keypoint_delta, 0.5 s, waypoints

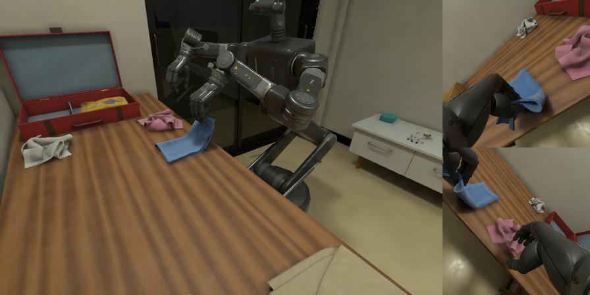R -184 320 1092, 0 100 0, -64 0 -77, 44, tips 15 17 125, 21 76 125, 4 77 125, -13 77 121, -28 79 109. L -81 366 847, -5 100 -3, 86 5 50, 2, tips 15 -31 126, 20 -47 125, 3 -48 126, -13 -47 122, -28 -49 110. Base. Camera 471, 0 51 86, 100 0 0

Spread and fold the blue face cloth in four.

R498502498501499505497499497t500500500i500500500m500500500r500500500l500500500 L497502498498499499506500503t502477492i500505498m501506497r500499500l500499500 B576500501
